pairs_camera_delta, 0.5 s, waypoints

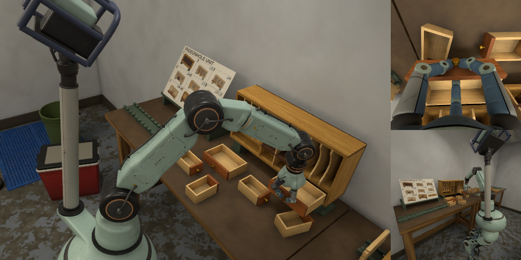R 334 247 1132, 0 78 62, -9 -62 78, 11, tips 0 -13 145, 12 6 145, -11 7 146. Base. Camera 943, 6 -82 -57

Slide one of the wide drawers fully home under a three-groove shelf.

position x=+6 y=-2 z=+5 rotation rx=+0.2 ry=+0.1 rz=-0.1 grip=-10 thumb thumb_x=+0 thumb_y=+16 thumb_z=-10 index index_x=-22 index_y=-12 index_z=-16 middle middle_x=+24 middle_y=-14 middle_z=-18 | base forward=+0 left=+0 turn_left=+0.0
